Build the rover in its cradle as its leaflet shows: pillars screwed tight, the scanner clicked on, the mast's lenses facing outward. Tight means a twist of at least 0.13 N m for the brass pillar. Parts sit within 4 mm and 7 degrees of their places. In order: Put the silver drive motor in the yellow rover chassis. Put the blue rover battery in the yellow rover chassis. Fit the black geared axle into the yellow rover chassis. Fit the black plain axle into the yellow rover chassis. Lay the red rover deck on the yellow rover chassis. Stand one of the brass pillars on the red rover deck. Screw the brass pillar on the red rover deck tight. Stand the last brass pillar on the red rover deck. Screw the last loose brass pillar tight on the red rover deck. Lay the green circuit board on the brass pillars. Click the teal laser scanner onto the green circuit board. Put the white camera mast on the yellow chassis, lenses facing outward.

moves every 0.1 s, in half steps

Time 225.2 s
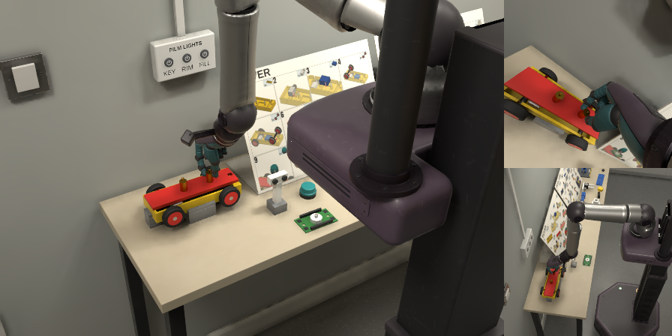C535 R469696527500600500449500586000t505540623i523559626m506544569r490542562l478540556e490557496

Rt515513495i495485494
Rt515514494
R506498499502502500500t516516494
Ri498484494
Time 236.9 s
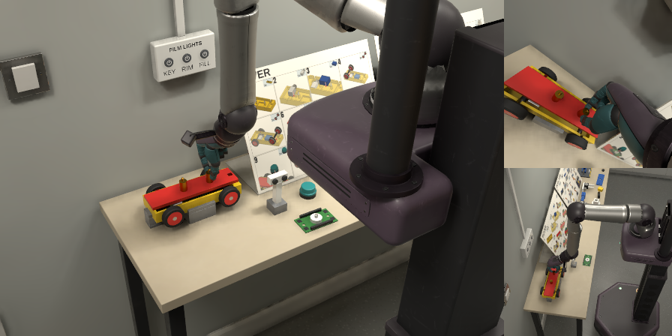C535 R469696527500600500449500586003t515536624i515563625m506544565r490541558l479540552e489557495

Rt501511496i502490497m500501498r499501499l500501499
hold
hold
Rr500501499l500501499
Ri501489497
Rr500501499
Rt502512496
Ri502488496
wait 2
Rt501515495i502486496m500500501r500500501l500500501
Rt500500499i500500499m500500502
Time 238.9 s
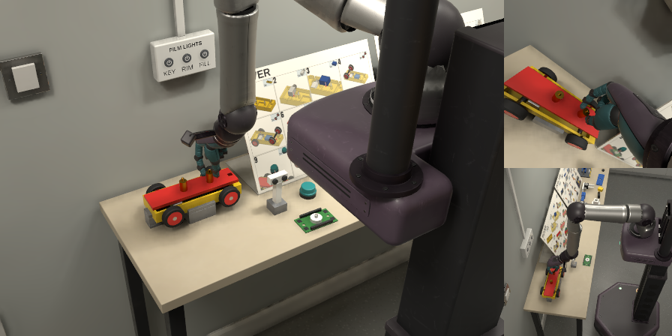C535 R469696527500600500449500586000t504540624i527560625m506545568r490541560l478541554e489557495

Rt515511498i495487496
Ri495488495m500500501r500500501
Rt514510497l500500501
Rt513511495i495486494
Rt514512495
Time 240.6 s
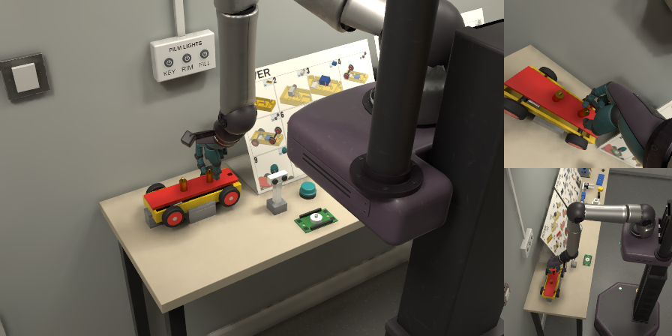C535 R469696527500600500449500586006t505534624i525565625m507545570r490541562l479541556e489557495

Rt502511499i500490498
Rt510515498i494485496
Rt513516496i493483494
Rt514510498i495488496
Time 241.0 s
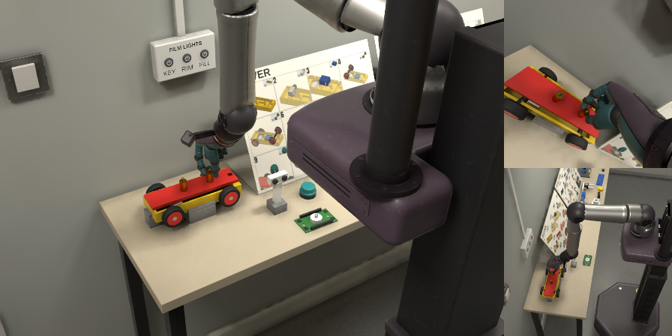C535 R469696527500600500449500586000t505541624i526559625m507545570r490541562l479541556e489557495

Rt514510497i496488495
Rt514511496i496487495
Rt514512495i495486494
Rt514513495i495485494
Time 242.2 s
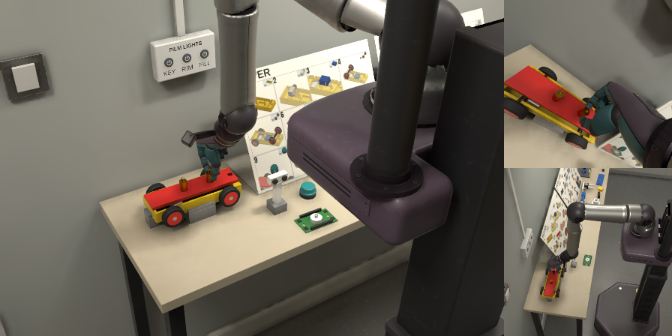C535 R469696527500600500449500586009t516532624i515567625m507545570r490541562l479541556e489557495

Rt490501500i509499500
Rt486505500i512495500
Rt489507500i509493500
Rt498509499i503492499
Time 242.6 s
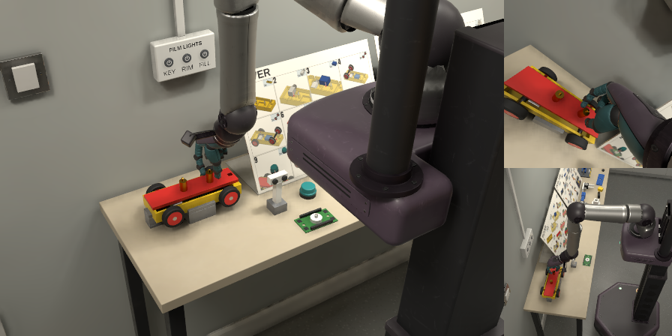C535 R469696527500600500449500586002t502536624i528562625m507545570r490541562l479541556e489557495

Rt508513498i497487497
Rt513516497i494484495
Rt514510498i494487496
hold
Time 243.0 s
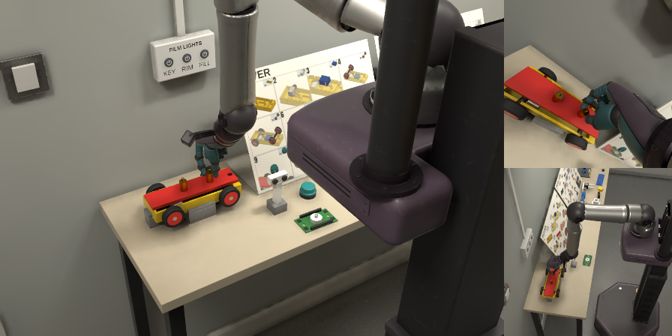C535 R469696527500600501449500586000t506541624i525560625m507545570r490541562l479541556e489557495

Rt513511497i495487495
Rt513512496i495486494
Rt514513495
Rt515514494i496485494
Rt515515494i496484494
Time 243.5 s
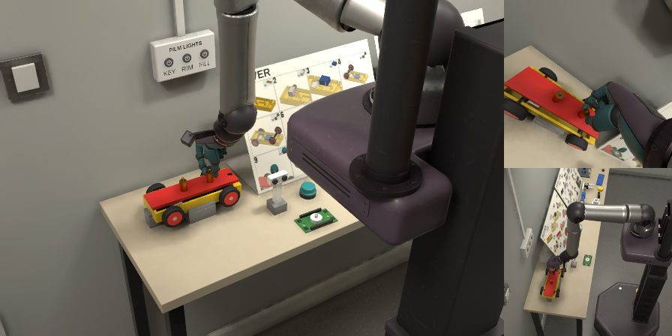C535 R469696527500600500449500586000t505540623i522561625m507545570r490541562l479541556e489557495

hold
Rt513515494
Rt506495501i499503500
Rt505491501i499507500
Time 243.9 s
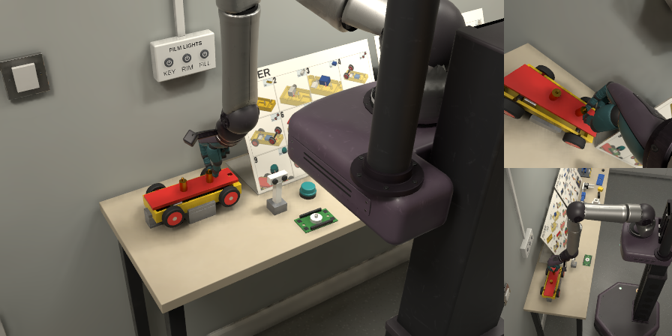C535 R470696528500600501450500586000t512541623i516560625m507545570r490541562l479541556e489557495

Rt505490501i499508500
Rt500494500i501504500
Rt492499500i507501500
Rt487503500i511497500
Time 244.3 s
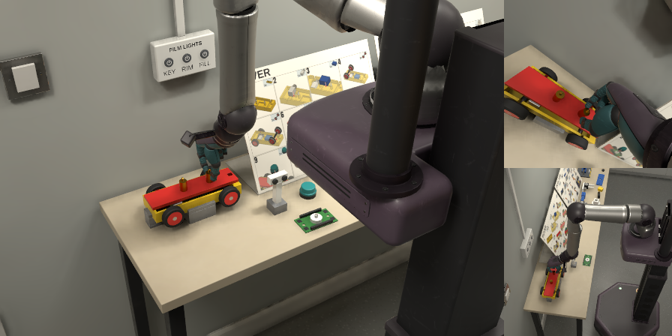C535 R469696527500600500449500586010t515531624i516568625m507545570r490541562l479541556e489557495

Rt487506500i512494500
Rt494508500i506493500
Rt504512499i499489498
Rt512516497i494484495
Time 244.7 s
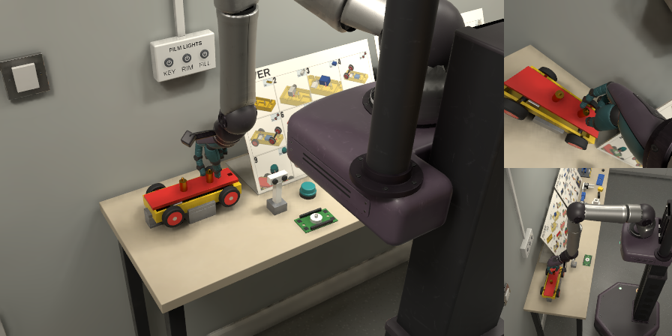C535 R469696527500600500449500586000t503540624i527560625m507545570r490541562l479541556e489557495

Rt513516496i494483494
Rt514510498i495488496
Rt514510497
Ri494487494
Rt514512495
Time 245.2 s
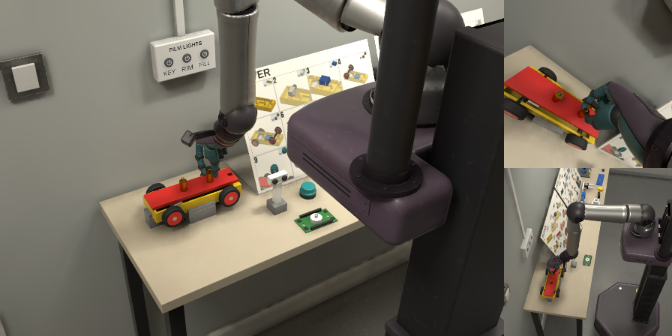C535 R469696527500600500449500586000t506541624i524560625m507545570r490541562l479541556e489557495

Rt514513495i495486494
Rt515514494
Ri497484494
hold
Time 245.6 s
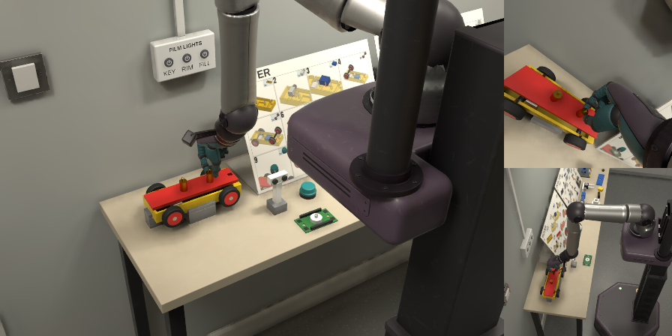C535 R470696528500600501449500586000t509540623i518561625m507545570r490541562l479541556e489557495

hold
Rt503493501i500505501
Rt502490501i500508501
Rt501491501i502508501
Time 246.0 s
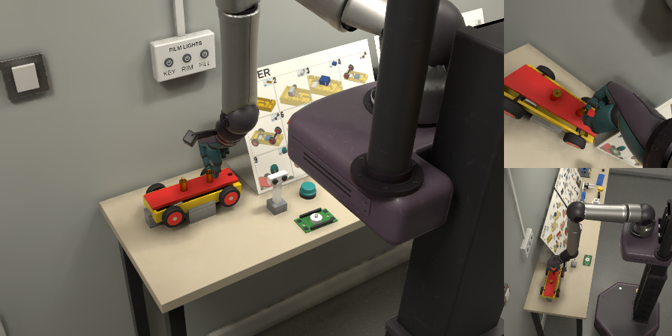C535 R470696528500600501450500586000t512539623i516562625m507545570r490541562l479541556e489557495

Rt497496500i506503500
Rt491501500i509498500
Rt489505500i511495500
Rt492507500i507494499
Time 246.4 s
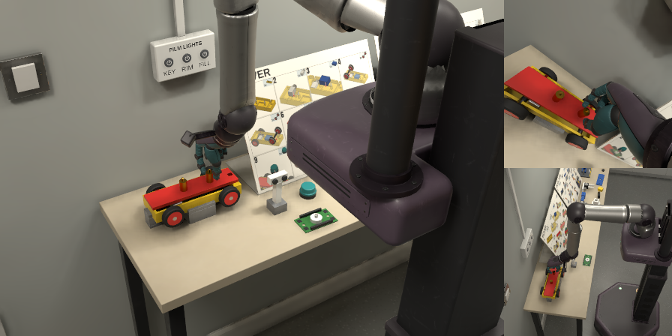C535 R469696527500600500449500586006t505534624i525565625m507545570r490541562l479541556e489557495

Rt501510499i501491498
Rt509514498i495486496
Rt513516497i493483495
Rt514510498i494488496
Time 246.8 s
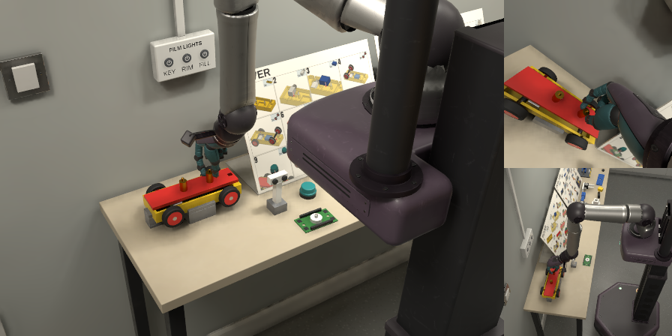C535 R469696527500600500449500586000t505541624i526559625m507545570r490541562l479541556e489557495

hold
hold
hold
Rt513511496
Ri496487495
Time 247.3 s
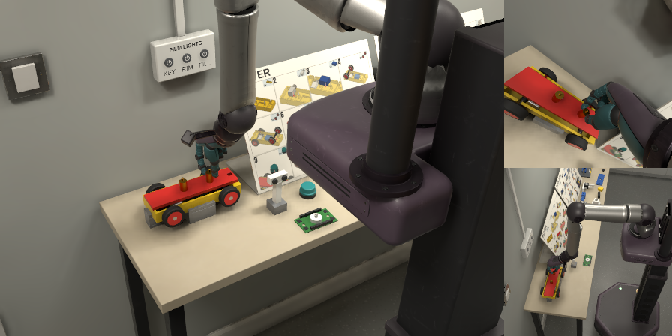C535 R469696527500600500449500586000t506541624i524560625m507545570r490541562l479541556e489557495

hold
Rt513512496
hold
Rt501497501i501501500
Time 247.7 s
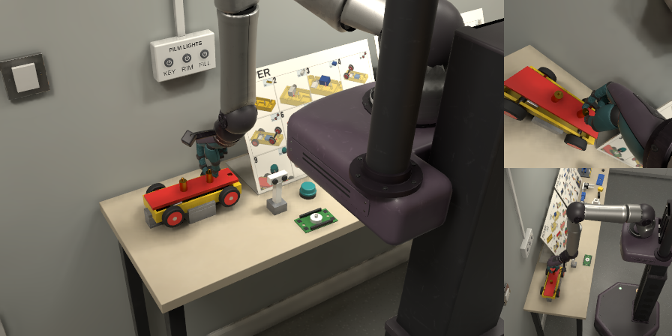C535 R469696527500600501449500586000t507540623i522561625m507545570r490541562l479541556e489557495

Rt499494501i503504500
Rt498494500
Rt498496500i503501499
Rt496500500i503499500
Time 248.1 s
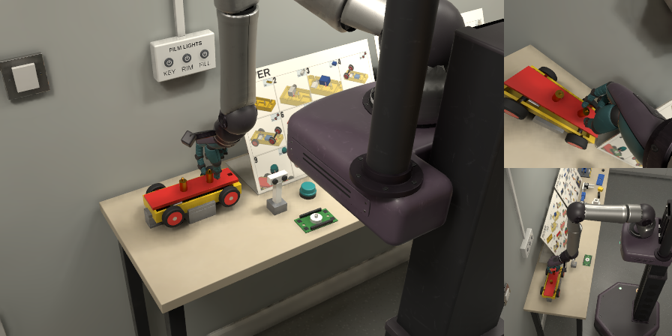C535 R469696527500600500449500586005t505535624i525565625m507545570r490541562l479541556e489557495

Rt496502500i504497500
Rt496503500
Rt501506500i500494499
Rt508511499i496489497
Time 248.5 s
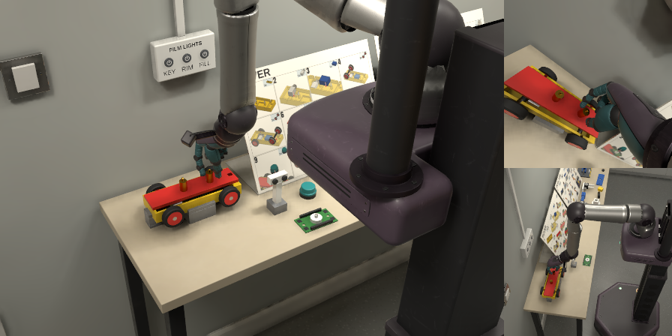C535 R469696527500600500449500586001t501537624i528561625m507545570r490541562l479541556e489557495

Rt513516497i493484495
Rt515510498i494487496
Ri495488496
Ri496488496
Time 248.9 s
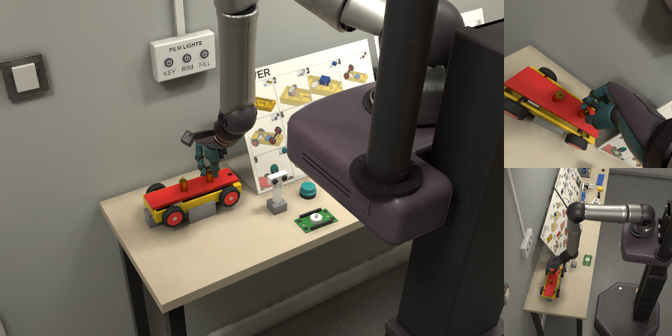C535 R469696527500600501449500586000t506541624i525560625m507545570r490541562l479541556e489557495

hold
Ri496488495
hold
Rt512510497
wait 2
Rt510514496i497484494
Rt505508498i498491497
Rt499499500i501500499
Rt497495501i503503500
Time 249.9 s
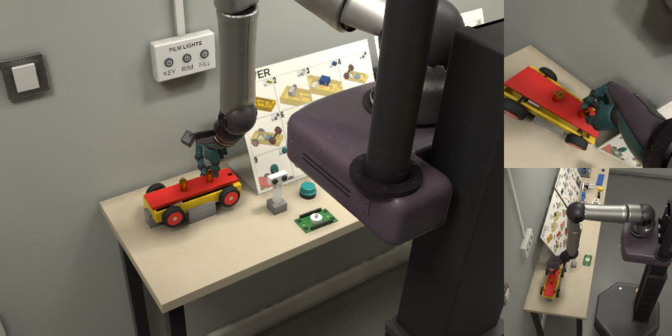C535 R469696527500600500449500586000t504541623i525561625m507545570r490541562l479541556e489557495

Rt500493501i501504500
Rt504493500i496505500
Rt509494500i491505500
Rt510496500i490504500
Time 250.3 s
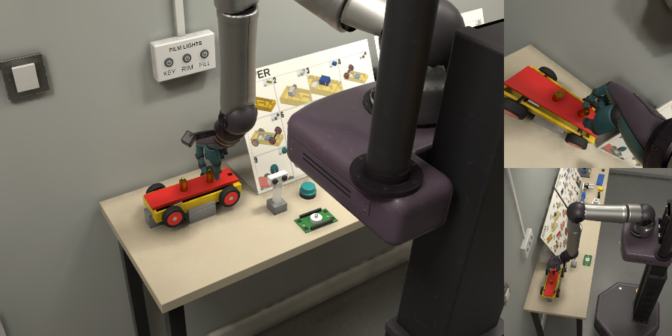C535 R469696527500600500449500586007t508534624i522566625m507545570r490541562l479541556e489557495

Rt499500500i501499500
Rt502497500i498498500m500499503r500500502l500499501
Rt502496500i497498500m500499504r500498504l500498503
Rt505496500i495499500m500499504
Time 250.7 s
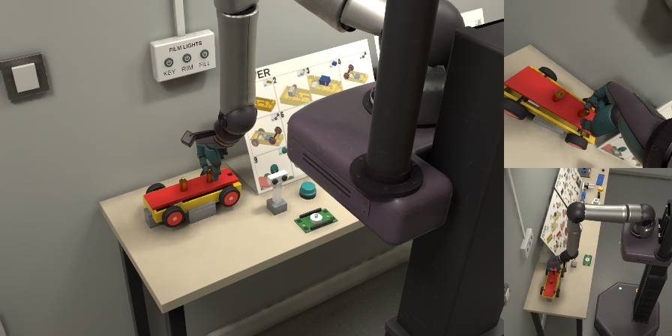C535 R469696527500600500449500586010t513529624i516566625m507544573r490540564l479540558e489557495

Rr500500502l500499503
R500498498r500500501
hold
hold
hold
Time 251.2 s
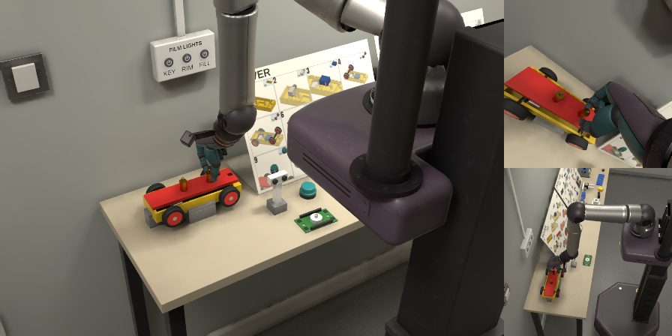C535 R469696527500600500449500586011t515528624i515566625m507544574r490540566l478539560e489557495

hold
Rt500504500i500495500
hold
Rt500504500i500495500
Rt500504500i500500499
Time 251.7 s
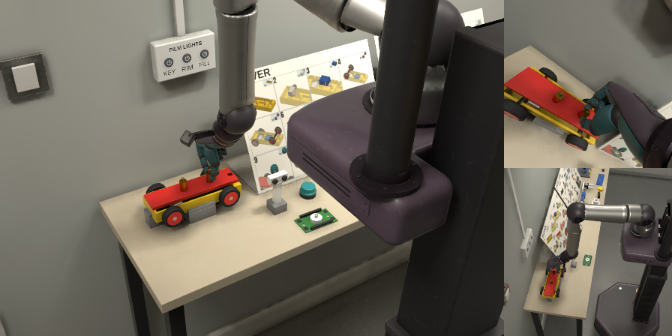C535 R469696527500600501449500586006t515532624i515563626m507544574r490540566l478539560e489557495

hold
Rt500504500
Rt500502499i501493499
Rt501508497i502486497m500500497r500501498l501500498
Rt501514495i503480494r500500497
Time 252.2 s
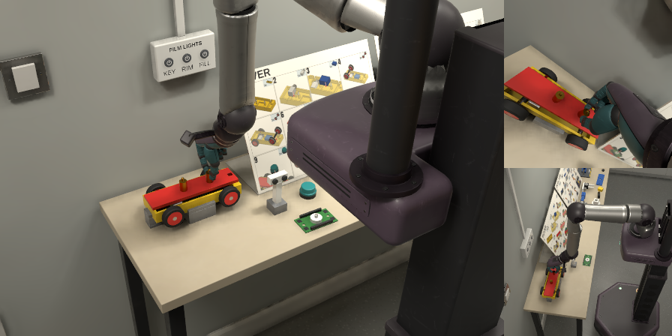C535 R469696527500600500449500586004t515534624i515563625m507544573r490540565l479539559e489557495

Rt501515495m500500497l501501497
Rm500500497r500500497l501500497
Rm500500497r500500497
Rm500500497r500500497l500500498
Rm500500497r500500497l500500498
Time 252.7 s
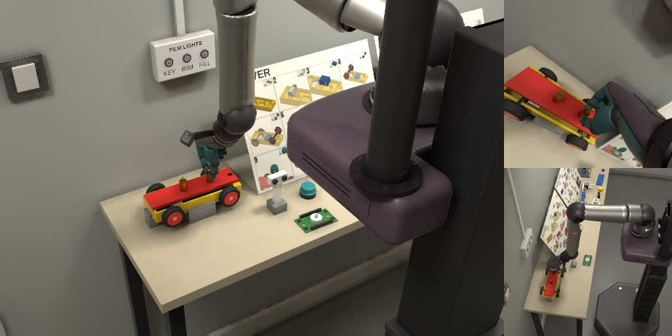C535 R469696527500600501449500586003t515535624i515562625m507544568r490540560l479539555e489557495

hold
Rm500500497r500501497l500501498
hold
Rm500500497l500501498
Rr499501499
hold
Rm500501499r499501499l500501499
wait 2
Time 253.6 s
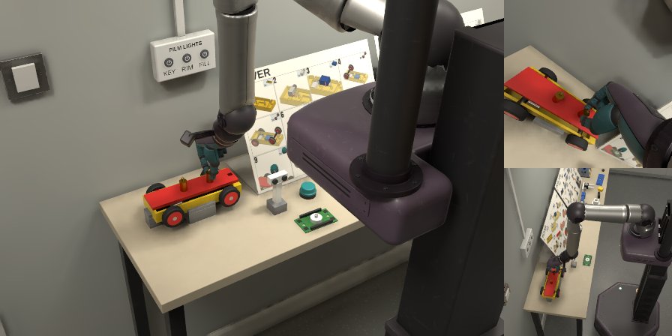C535 R469696527500600501449500586004t515535624i515562625m507545563r490542556l478542551e489557495

Rt501514496i502487496m500500501r500500501l500500501
Rt500499499i500501499m500499502r500499502l500499502
Rt499495500i500505500m500499503r500499503
Rt496496500i504503500m500499503l501499502
Rt491499500i509500500m500500503r500500502
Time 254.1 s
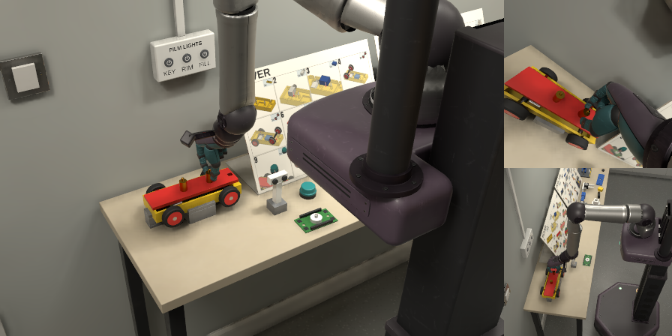C535 R469696527500600500449500586009t513531624i517566625m507544566r490541559l478540554e489557495

Rt488504500i512496500r500500502l501500502
Rt490506500i510494500m500500502r500500502
Rt497508500i503492499
Rt507513499i496487497r500500501l500500501
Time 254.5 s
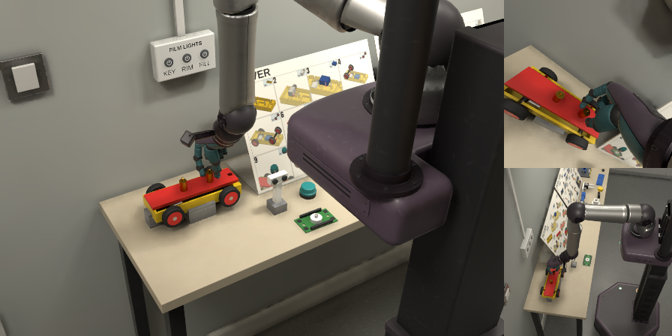C535 R469696527500600500449500586000t503538624i528559625m507544568r490541561l479540555e489557495

Rt513516497i493483495m500500501r500500501
Rt515510498i494487496
hold
Rt514511497
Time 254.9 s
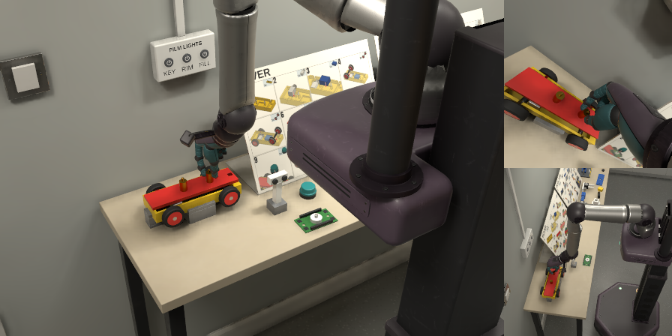C535 R469696527500600500449500586000t506539624i525558626m507544569r490541562l478540556e489557495

R504500499t514512496i495487494r500500501
Rt514513495i495486494m500500501l501500501
Rt514515494i495485493
Rt514516493
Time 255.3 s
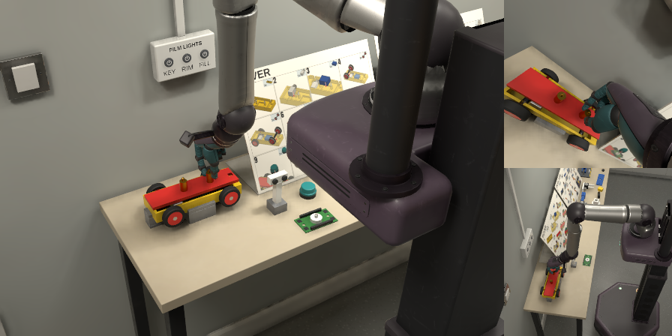C535 R468696527500600500449500586000t506537624i521559625m507544570r490541563l479540557e489557495

Rt515517493
Rt515518493i499484494
Rt510499500i496503500
Rt511496501i496506501
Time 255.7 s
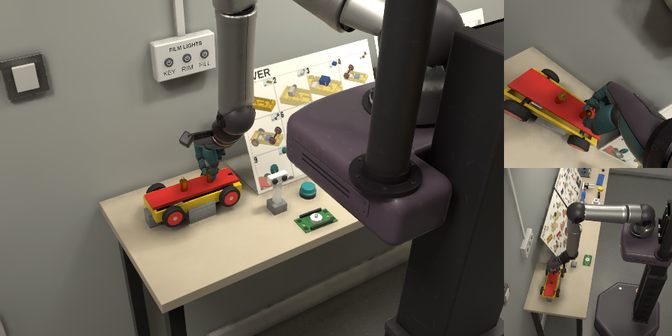C535 R468696526500600500449500586002t509535624i517560625m507544570r490541563l479540557e489557495

R509498503500502500500t507495500i497507500
Rt500496500i501503499
Rt493499500i507500499
Rt488503500i511497500
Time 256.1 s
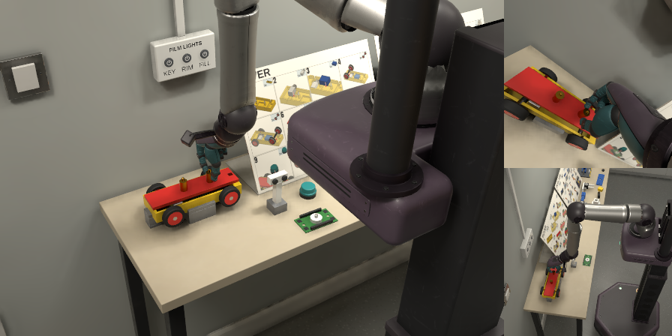C535 R469696527500600500449500586009t512531624i519566625m507544570r490541563l479540557e489557495

Rt487506500i512495500
Rt493508500i506493500
Rt503511499i499489498
Rt511516497i494484495
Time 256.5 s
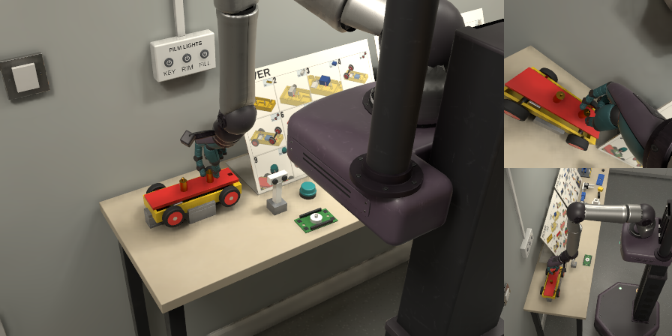C535 R469696527500600500449500586000t504539624i527557625m507544570r490541563l479540557e489557495

Rt513516496i493484494
Rt515511498i495489496
Rt514511497
Rt515511496i496488495
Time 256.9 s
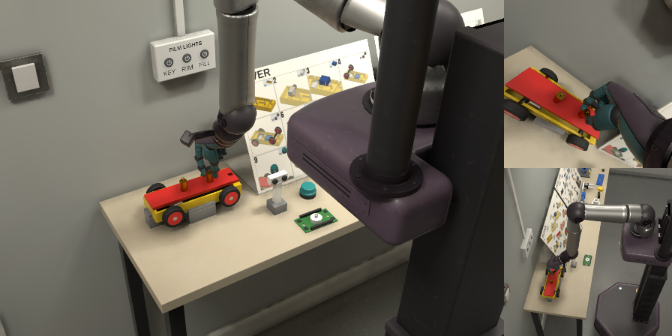C535 R468696527500600500449500586000t505540624i524557625m507544570r490541563l479540557e489557495

Rt515512495i495487494
Rt514514494
Rt515516494
Ri498486494
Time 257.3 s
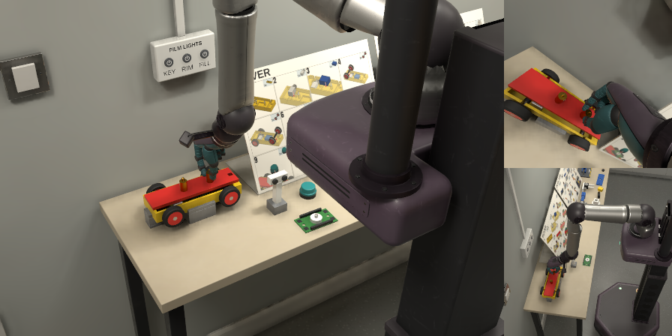C535 R468696526500600500449500586000t509536624i520558625m507544570r490541563l479540557e489557495

Rt511518493i498485494
Rt505517493
R513498504t496506497i499491497
Rt495491502i499504500
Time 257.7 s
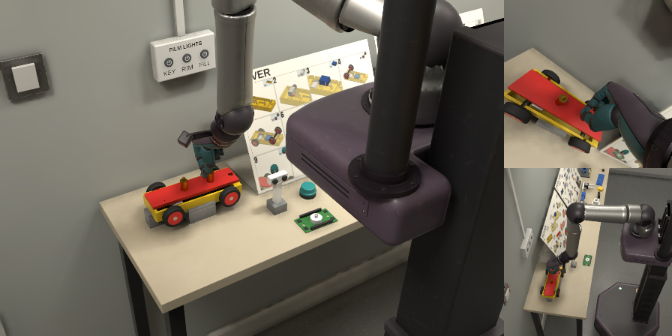C535 R467696526499600500449499586000t521546620i516555624m507544570r490541563l479540557e489557495

Rt495484504i498511502
Rt495485503
hold
Rt492488503i500503500
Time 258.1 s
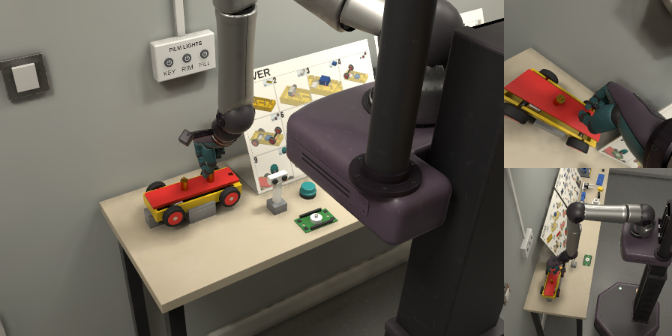C535 R467696527499600501449499586000t524541621i515566626m507544570r490541563l479540557e489557495

hold
Rt500499500i500499500
Rt495493502i500499500m500500502r500500501
Rt492487504m499500502r500500502l500500502
Rt492487504m499500502
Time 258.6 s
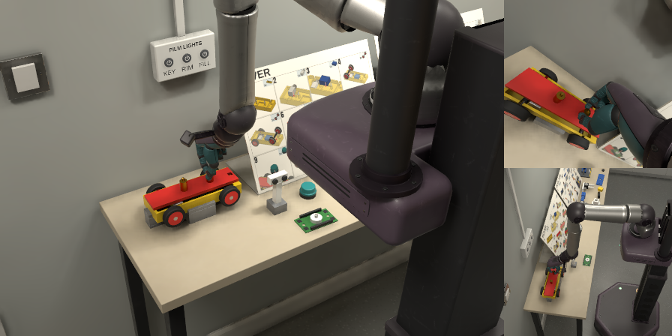C535 R469696527500600500449500586002t523537622i515566626m507544571r490541564l479540557e489557495

Rt493487502i500504500m499500502r500500502
Rt497493500i500505499m500500502l500499501
Ri500504500m500500502
Ri500501500
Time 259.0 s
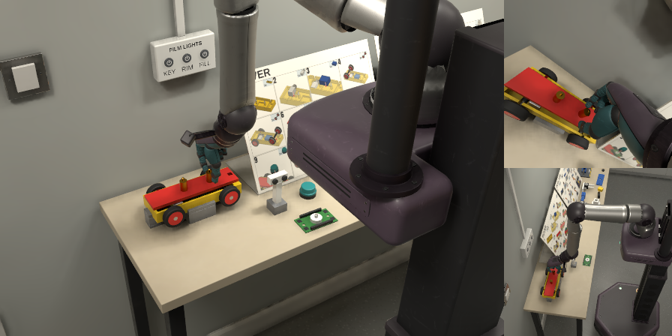C535 R469696527500600500449500586018t515524624i515570625m506544574r490541566l479539559e489557495

hold
hold
R504482499t501489500i500510500
R506462499t501484500i500516500
R525440494t500485500
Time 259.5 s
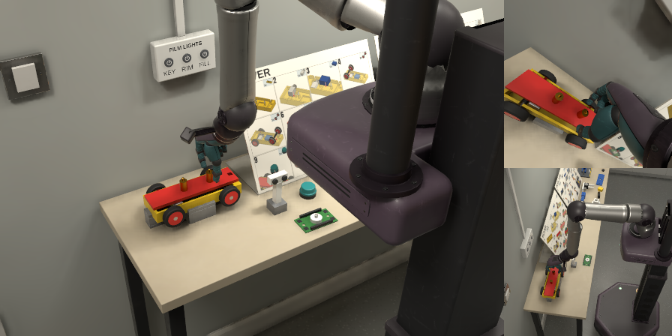C535 R469693527500600500449500586035t515513624i515582626m506544574r490541566l479539559e489555495

R551430487
R585442477
R615460470500502500500t500499500
R636482464
